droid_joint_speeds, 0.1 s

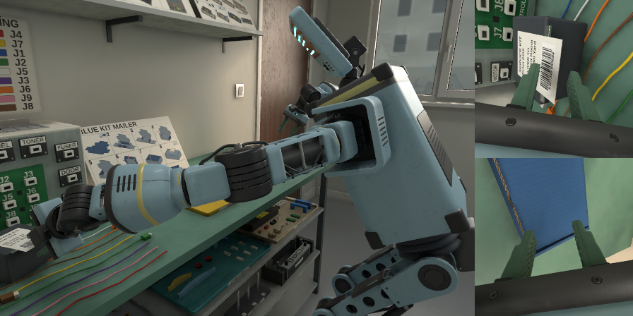R joints 132 70 -88 132 77 -79 -35, 479 -278 179, 49 8 -87, 86 14 50, 45. L joints 104 79 -89 48 140 -32 -144, 572 774 78, 82 9 -57, -57 -5 -82, 34. Torso joints 357. Base. Camera -141 1046 441, 54 -80 -26, -83 -56 0

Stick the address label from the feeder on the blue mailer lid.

[0.00, 0.00, 0.00, 0.00, 0.00, 0.00, 0.00, 0.59, 0.08, -0.05, -0.04, -0.08, -0.13, -0.12, 0.12, 1.00, 0.000, 0.000, 0.000, 0.00]
